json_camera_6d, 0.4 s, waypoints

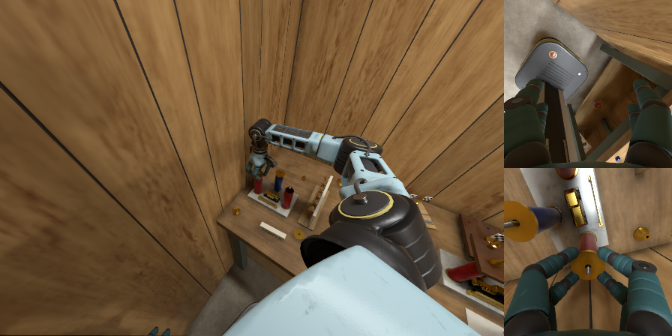R 31 25 747, 0 71 70, -75 47 -47, 22, tips 19 -19 131, 19 19 130, -19 20 131, -19 -20 131. L -254 510 430, 21 42 88, 4 -91 42, 112, tips 19 66 131, 19 -66 131, -19 -66 131, -19 66 131. Base. Head -42 45. Camera 1458, 0 -71 -71
{"right": {"position": [0.031, 0.025, 0.747], "rotation": [0.662, 0.528, -0.532, -0.749, 0.467, -0.470], "gripper": 0.022, "thumb": [0.019, -0.019, 0.131], "index": [0.019, 0.019, 0.130], "middle": [-0.019, 0.020, 0.131], "ring": [-0.019, -0.020, 0.131]}, "left": {"position": [-0.254, 0.510, 0.430], "rotation": [-0.978, 0.054, 0.202, 0.037, -0.907, 0.420], "gripper": 0.112, "thumb": [0.019, 0.066, 0.131], "index": [0.019, -0.066, 0.131], "middle": [-0.019, -0.066, 0.131], "ring": [-0.019, 0.066, 0.131]}, "base": [0.000, 0.000, 0.000], "head": [-0.731, 0.784]}

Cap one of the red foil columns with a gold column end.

{"right": {"position": [0.030, 0.031, 0.752], "rotation": [0.663, 0.528, -0.531, -0.749, 0.467, -0.470], "gripper": 0.008, "thumb": [0.019, -0.011, 0.128], "index": [0.019, 0.005, 0.125], "middle": [-0.019, 0.005, 0.125], "ring": [-0.019, -0.004, 0.126]}, "left": {"position": [-0.254, 0.510, 0.430], "rotation": [-0.978, 0.054, 0.202, 0.037, -0.907, 0.420], "gripper": 0.112, "thumb": [0.019, 0.066, 0.131], "index": [0.019, -0.066, 0.131], "middle": [-0.019, -0.066, 0.131], "ring": [-0.019, 0.066, 0.131]}, "base": [0.000, 0.000, 0.000], "head": [-0.732, 0.783]}
